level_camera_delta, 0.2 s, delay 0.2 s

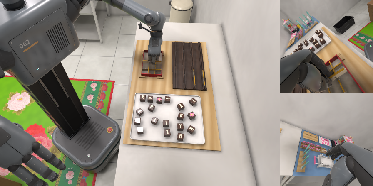R -239 435 130, 0 100 -1, 82 -1 -57, 96, tips 17 -13 122, 29 106 123, 6 107 125, -18 107 121. L 41 826 771, 0 100 0, 9 0 100, 0, tips 16 -39 123, 24 -53 124, 6 -54 124, -14 -42 56. Camera 890, -3 83 56, 100 3 0

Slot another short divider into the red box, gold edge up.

R500500499500500500500 L501505501494496501500t501489496i499507497m500504498r500500500
